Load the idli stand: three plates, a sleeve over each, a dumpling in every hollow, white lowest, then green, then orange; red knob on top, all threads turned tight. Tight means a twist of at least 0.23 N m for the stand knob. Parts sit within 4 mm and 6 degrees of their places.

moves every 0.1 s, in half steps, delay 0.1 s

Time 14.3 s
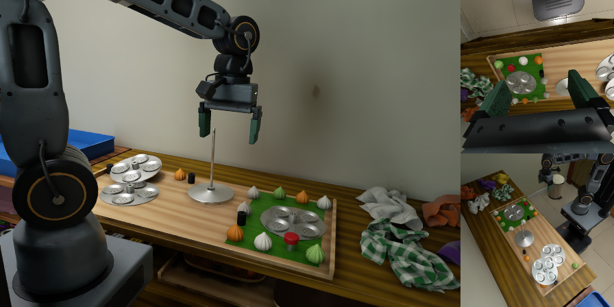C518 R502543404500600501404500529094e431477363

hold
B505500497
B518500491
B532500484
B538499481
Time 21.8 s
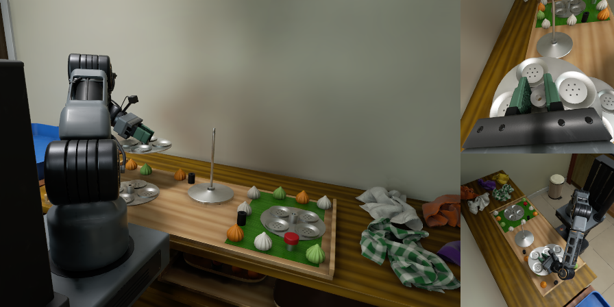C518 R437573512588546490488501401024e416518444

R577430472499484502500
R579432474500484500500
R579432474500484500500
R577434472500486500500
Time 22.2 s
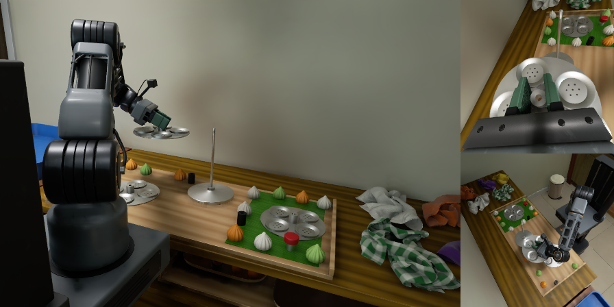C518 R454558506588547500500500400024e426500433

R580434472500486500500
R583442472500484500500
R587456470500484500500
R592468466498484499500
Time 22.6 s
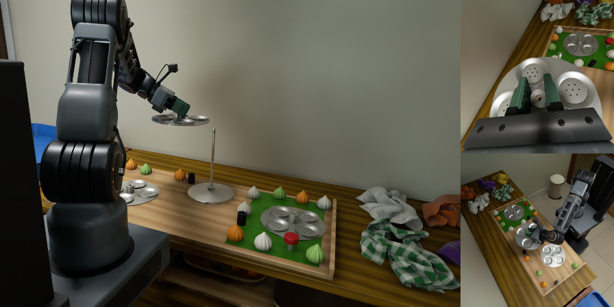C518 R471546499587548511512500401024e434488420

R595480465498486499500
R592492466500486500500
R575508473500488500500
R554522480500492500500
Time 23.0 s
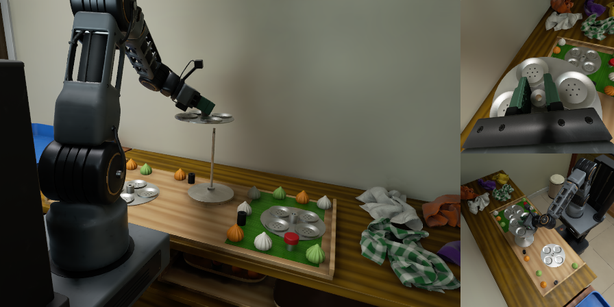C518 R491542492586547520522500403024e441482408

R530526490500496500500
R511522495
R501512498
hold
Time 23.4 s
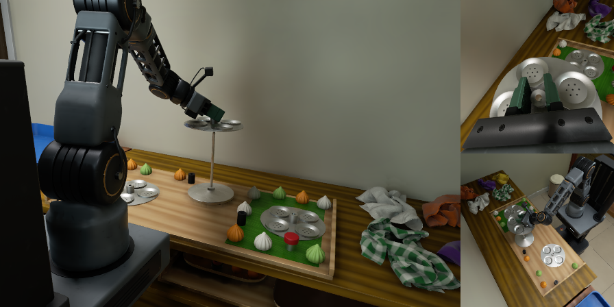C518 R496547490585547522525500403024e443482407

hold
hold
R500502500
R503506500
R503508500
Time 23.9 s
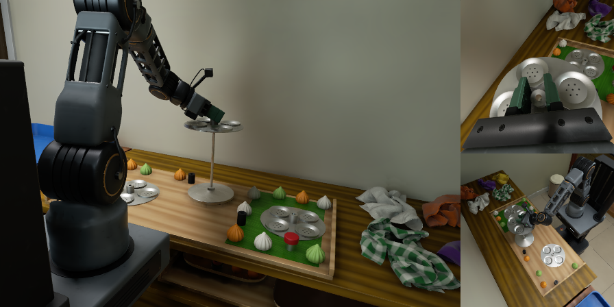C518 R496548490585547522525500403024e443482407

R501510498
R500510500
R500510500
R500510500
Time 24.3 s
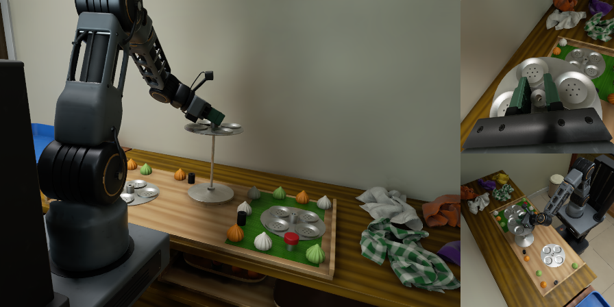C518 R497550490585547522525500403024e443483408

R500512500
R500508500
R500508500
R500510500
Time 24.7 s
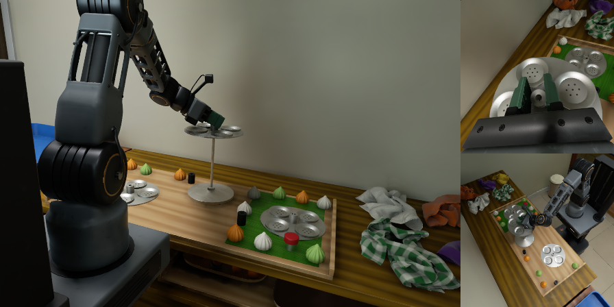C518 R497552490585547522525500403024e444483409

R500510500
R500508500
hold
hold
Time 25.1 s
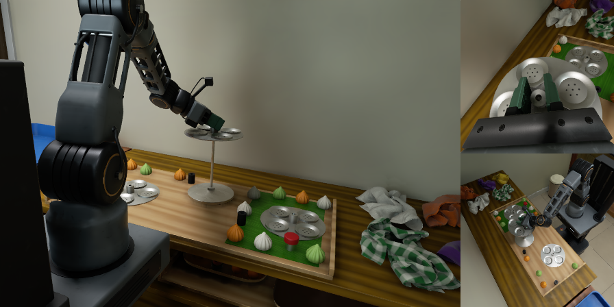C518 R497554490585547522525500403024e444483410

hold
R500510500
R501524498
R501542498
R498554499
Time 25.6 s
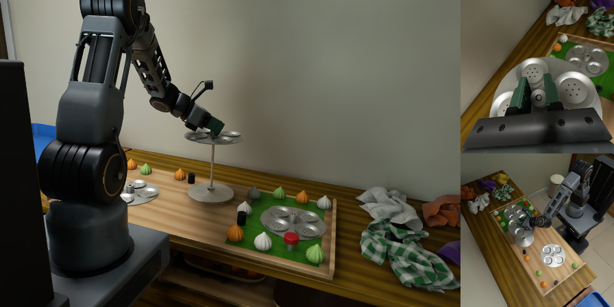C518 R497558490586547522525500403024e444484411

R498566499
R500574500
R500578500
R500580500
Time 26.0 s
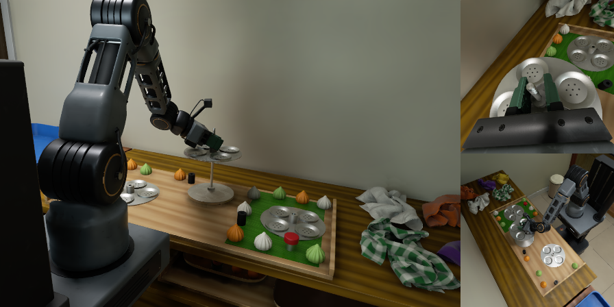C518 R497572490586547522525500403024e445488419

R498578499
R498576499
R498568499502498501500
R500562500
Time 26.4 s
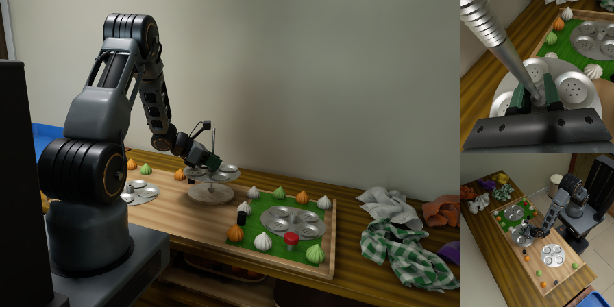C518 R497589490586547522525500403024e446496430

R501552498
R500540500
R498526499
R498516499
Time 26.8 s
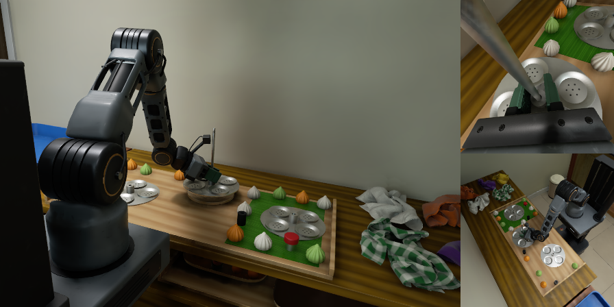C518 R497599490585547523526500403024e448503437

hold
R500502500
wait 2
R500502500499500502518
hold
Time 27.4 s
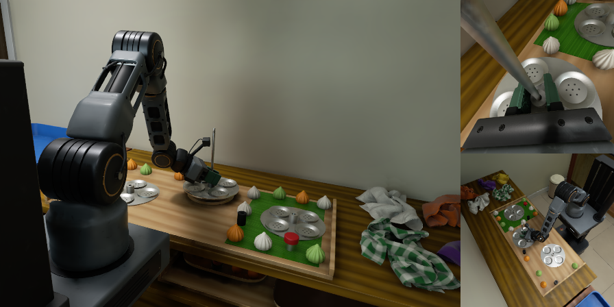C518 R497600490585547523526501403024e448504437

hold
hold
hold
hold
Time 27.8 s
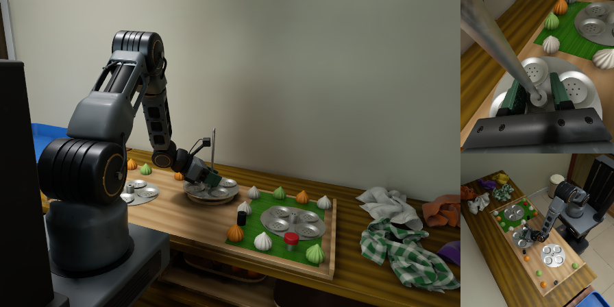C518 R497600490585547523526500403042e448504437

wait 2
R493492500500502500492
R484484498500504500500
R470472498500508500500
R456464500500512500500
R448466507500520500500
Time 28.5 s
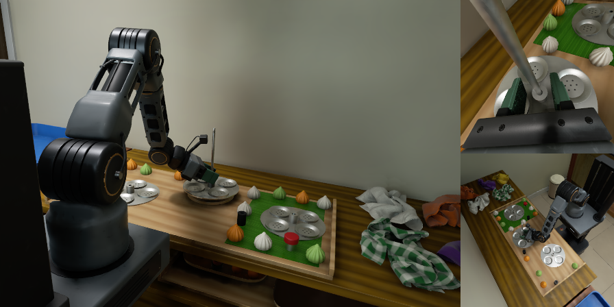C518 R493597490586547520523500403042e445502436

R450476518500526500500
R460488535500532500500
R468496551499536502500
R473500557499536502500
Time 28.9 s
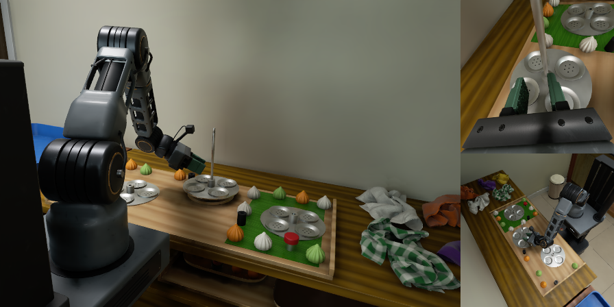C518 R483592493588548505505501400034e439503438

R476502559500536503500
R480506555502532501500
R482512549502528501500
R487522535502520501500
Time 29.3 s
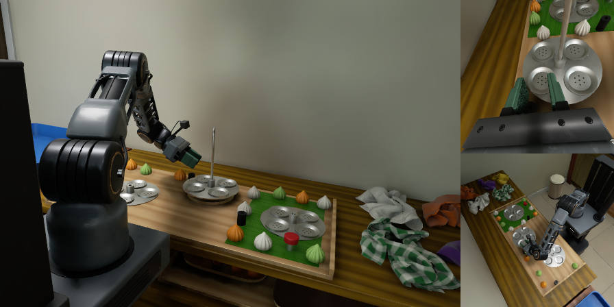C518 R477593507585549480477500403034e437521449

R491532523502514501500
R496530512
R498524506
R502512501
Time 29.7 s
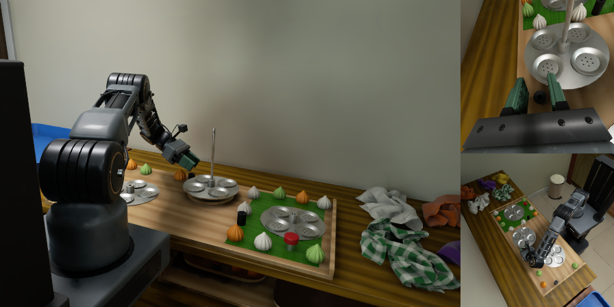C518 R475598511582550472468500405034e436529453

R502504501500500500500
hold
R500500500
R500502500
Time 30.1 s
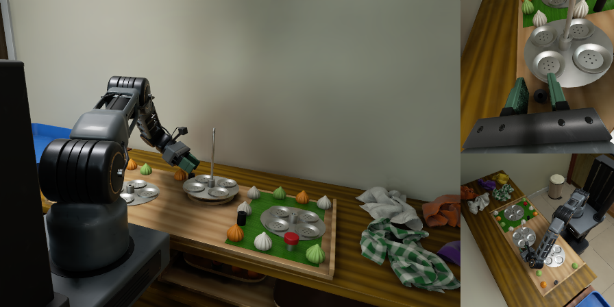C518 R475600511582550472468500405034e436531453

R500512500
R500522500
R500524500
R500520500
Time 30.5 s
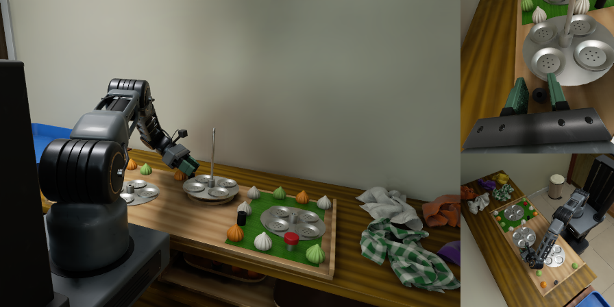C518 R475603511582550472468500405034e436533454

R500512500
hold
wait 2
R500500500500500500466
hold
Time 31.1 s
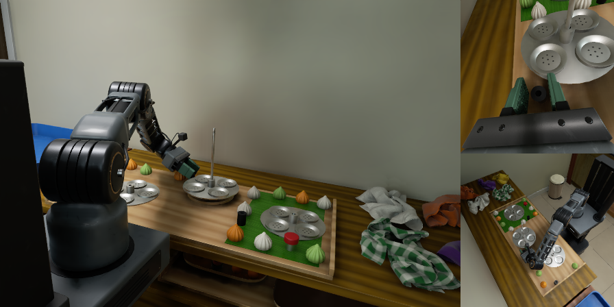C518 R475605511582550472468500405034e436534454

hold
hold
hold
hold
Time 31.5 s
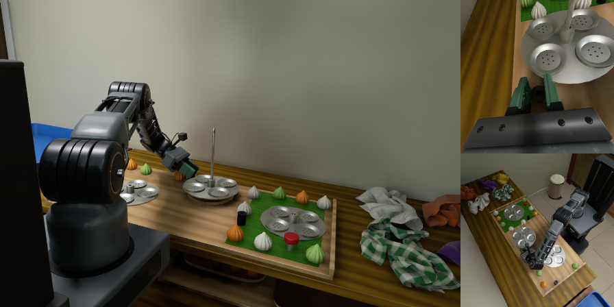C518 R475605511582550472468500405024e436534454

R500492500
R502478501
R502460501
R501440498
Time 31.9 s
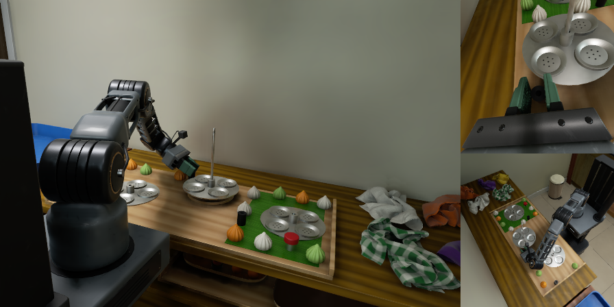C518 R475602511582550472468500405024e436533454

R500418500
R500400500
R500386500
R501384498
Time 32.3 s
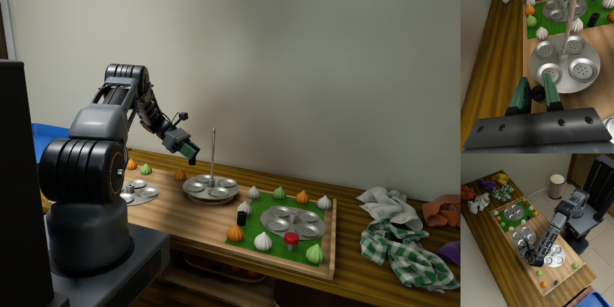C518 R475584511582550473468500405024e437523450

R501384498
R504384498498498499500
R504386498
R504384498501498498500
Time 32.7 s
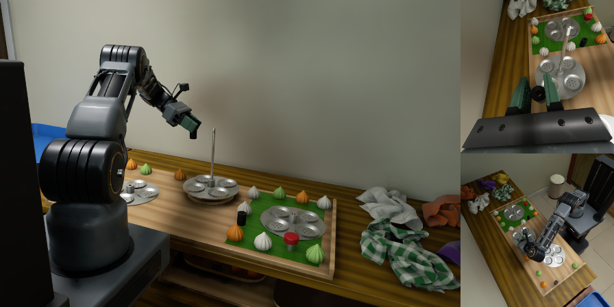C518 R476559511582550473469500405024e437512444

R505386496501498498500
R506384495500496500500
R508386493500494500500
R510386490500494500500
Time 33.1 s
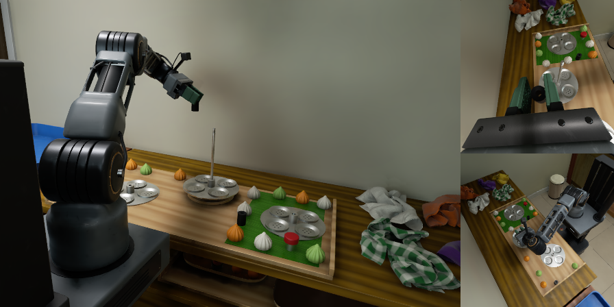C518 R477535510583550475472500404024e437505439

R513386485500490500500
R521392478498486499500
R527392473500480497500
R530394470500476500500
